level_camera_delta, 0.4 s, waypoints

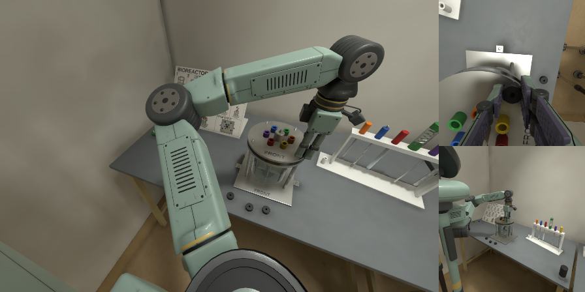R 251 346 338, 0 100 0, -30 0 -95, 24. Base. Head 22 45. Camera 1352, 0 70 71, 100 0 0

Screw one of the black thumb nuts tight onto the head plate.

R500498500500598500491 B500500500
